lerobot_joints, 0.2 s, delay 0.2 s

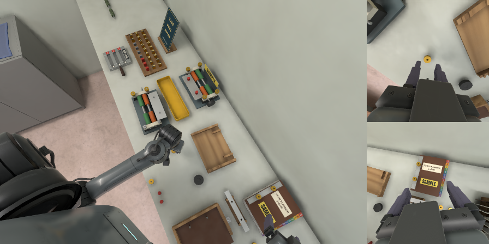R joints -33 -7 24 135 -44 -61 25, 331 -300 202, 57 0 -82, 0 -100 0, 94. L joints -19 5 -14 109 19 -90 14, 311 198 68, 0 0 -100, 31 -95 0, 37. Torso joints 595. Base. Head 42 69. Camera 202 37 902, 27 24 -93, 66 -75 0
{"right_j1.pos": -33.5, "right_j2.pos": -6.7, "right_j3.pos": 23.7, "right_j4.pos": 135.5, "right_j5.pos": -43.6, "right_j6.pos": -61.2, "right_j7.pos": 24.6, "right_grip.pos": 100, "left_j1.pos": -18.8, "left_j2.pos": 4.8, "left_j3.pos": -14.3, "left_j4.pos": 109.4, "left_j5.pos": 19.0, "left_j6.pos": -90.0, "left_j7.pos": 14.3, "left_grip.pos": 39, "t1.pos": 594.5, "forward.pos": 0.0, "left.pos": 0.0, "turn_left.pos": 0.0, "pan.pos": 41.5, "tilt.pos": 68.8}

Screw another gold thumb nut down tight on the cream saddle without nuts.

{"right_j1.pos": -33.5, "right_j2.pos": -6.7, "right_j3.pos": 23.6, "right_j4.pos": 135.5, "right_j5.pos": -43.5, "right_j6.pos": -61.2, "right_j7.pos": 24.6, "right_grip.pos": 100, "left_j1.pos": -18.6, "left_j2.pos": 4.3, "left_j3.pos": -14.2, "left_j4.pos": 108.0, "left_j5.pos": 20.5, "left_j6.pos": -88.7, "left_j7.pos": 16.5, "left_grip.pos": 39, "t1.pos": 594.5, "forward.pos": 0.0, "left.pos": 0.0, "turn_left.pos": 0.0, "pan.pos": 41.5, "tilt.pos": 68.8}
